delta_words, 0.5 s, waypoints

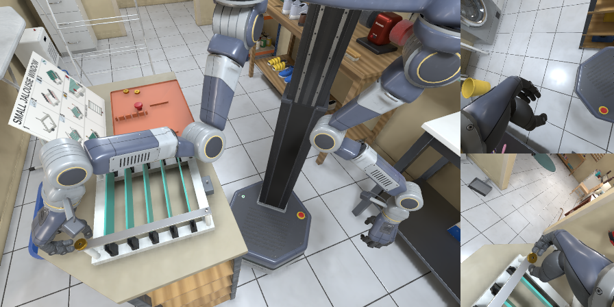R -345 543 191, 11 99 8, -85 14 -51, 27, tips 15 26 124, 24 67 125, 6 68 125, -10 41 59, -22 40 55. L 523 841 340, 14 91 40, 31 -42 85, 38, tips 15 -20 124, 21 -73 125, 4 -74 125, -12 -74 122, -28 -76 110. Base. Camera 1547, 1 77 64, 100 -1 0

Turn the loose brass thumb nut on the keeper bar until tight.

R right 1 up 2 away 12 tipaway 15 ccw 35 tipright 14 open 1t500500500i500501500m501500500r500499506l500500504 L left 1 tipaway 0 open 1t500500500i500500501m500500500r500500500l500500500 B500500500
